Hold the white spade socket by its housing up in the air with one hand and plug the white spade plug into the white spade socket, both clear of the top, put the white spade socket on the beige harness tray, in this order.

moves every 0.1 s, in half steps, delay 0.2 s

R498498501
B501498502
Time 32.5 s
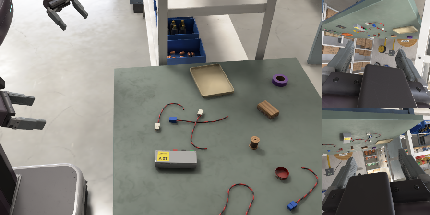C544 R414679428569558543450496586094e380582377 L421677548566553447564498577094e391579592

L498498501 B505492507
B510485514
R504502495 B515477521
B519470527
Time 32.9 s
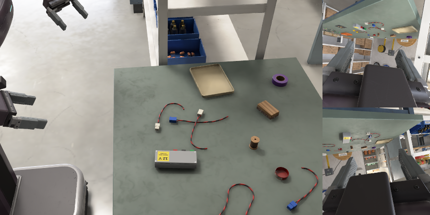C544 R416679428568558544448496586094e382582376 L421677548567553448563498578094e391579591

B524464533
B528459538
B532453543
B535449547
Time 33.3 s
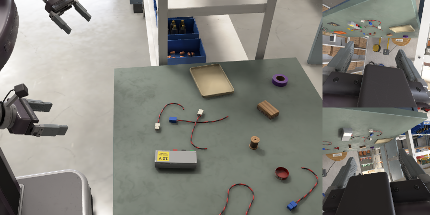C544 R432679421564558550441496581094e400582368 L426677541571553454556498583094e393579583

B537446550
B539444553
B540442554
B540443554
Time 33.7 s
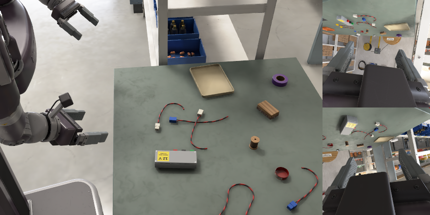C544 R459679415556558559430496571094e434582358 L436677532577553465543498590094e397579570

B540442554
B538444552
B537447550
B534451546
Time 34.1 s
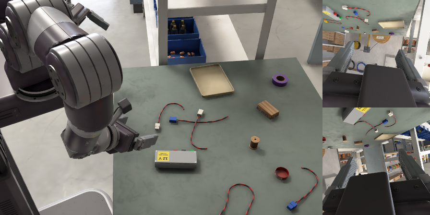C544 R490679412546558567420496559094e475582352 L449677524581553478528498596094e404579555

B531455542
B526460537
B522466531
B518473525
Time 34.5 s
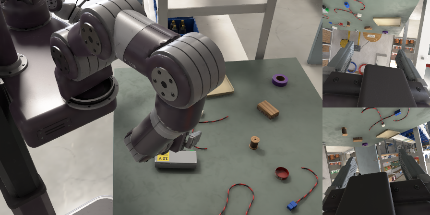C544 R517679414537558573412495548094e510582352 L461677520584554489515498599094e411579543

B513480519
B508487512
hold
hold
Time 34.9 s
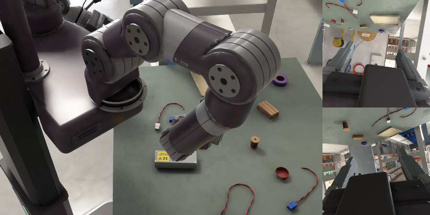C544 R530679416531558575409495542094e530582355 L467677518584554495508498600094e416579537

hold
R498500504500494496500 B500500500
R503506508497488492500
R506512513495478484500
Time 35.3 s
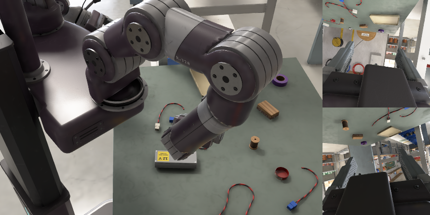C544 R530679416531558575409496541094e532582355 L466677518584553495508498600094e417579536

R504516521493470478500
R498516527490464473500
R493518530491458470497
R490518533490456469500
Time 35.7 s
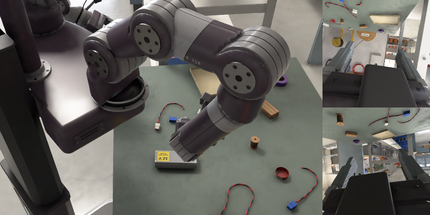C544 R531682419526558578404507527094e536584359 L467677518584554495508498600094e417579536

R491518534490458469489
R491518534490458469500
R489518531491458470489
R489518531492458469500
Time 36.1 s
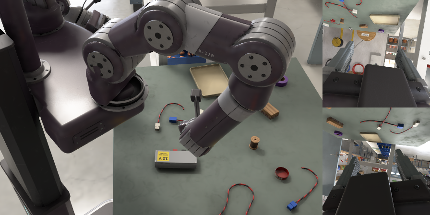C544 R529686427513559579406533491080e542587369 L466677518584553495508498600094e417579536

R486518530492458469488
R486520530491458468500
R488518529492460469489
R488518529492458469500
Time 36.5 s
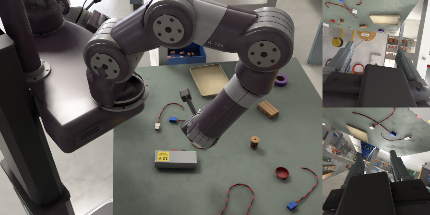C544 R527691434501563578424551460057e547589381 L467677518584554495508498600094e417579536

R488518529491458468492
R485520529491458468500
R482520528492458469500
R481520526492460469500
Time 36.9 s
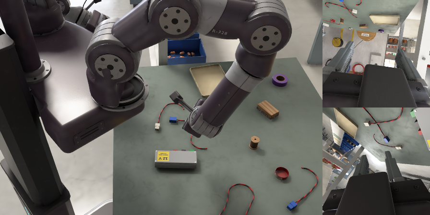C544 R525695440494567574449562440038e548589395 L467677518584554495508498600094e417579536

R481520526491458468500
R478518526493458467500
R476518525494458468500
R473518522494460468500
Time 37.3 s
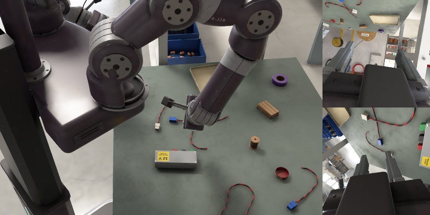C544 R521700447488575565492565424038e547590409 L467677518584554495508498600094e417579536

R472518520496460467500
R470518517496460467500
R473518517495458465500
R473518517495458465500
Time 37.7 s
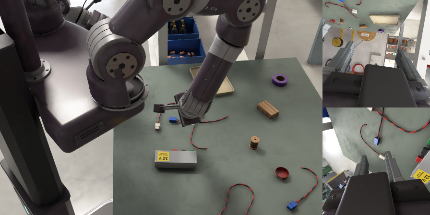C544 R515704452487580559530560425038e541591423 L467677518584554495508498600094e417579536

R472516516496458467500
R471516514496460467500
R471516514495460465500
R471516511495460465500
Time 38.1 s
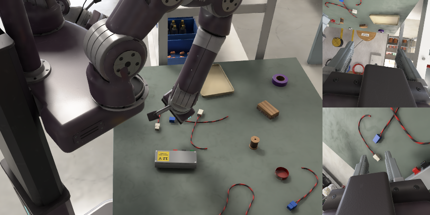C544 R510709456490585552565545439038e533593435 L466677518584553495508498600094e417579536

R470514509496458467500
R473514510497458466500
R473514510497460466500
R477512508498464471500
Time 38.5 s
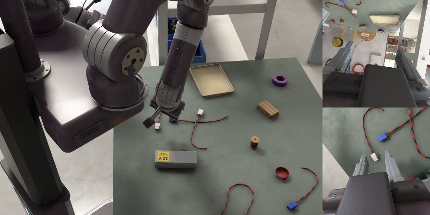C544 R504712459496588547587526458038e521595445 L466677518584553495508498600094e417579536

R480510506497470476500
R486506504498478482500
R491502501500488488500
hold
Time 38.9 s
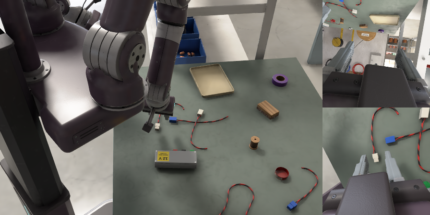C544 R499715461503589545599504486038e509597453 L466677518584553495508498600094e417579536

hold
R501500497500500500500
hold
R499500498
R498510501
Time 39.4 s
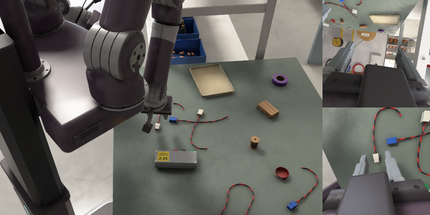C544 R498715462505589545599500489038e505598454 L466677518584553495508498600094e417579536

R497522507
R495536510500502500500
R496546512
R498542511
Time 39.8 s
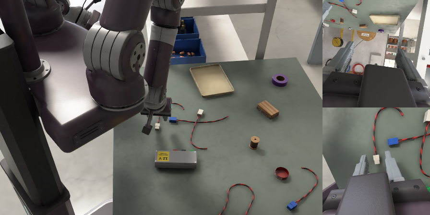C544 R498718462505589545599500489038e504601455 L466677518584553495508498600094e417579536

R499530506
R499518503
R500512500
R500506500
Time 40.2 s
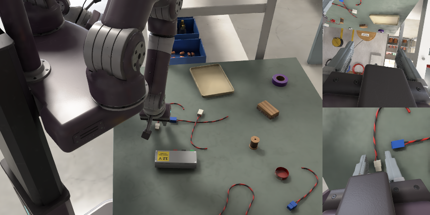C544 R497727465505589545599500488038e502609457 L466677518584553495508498600094e417579536

R502502499
hold
hold
hold
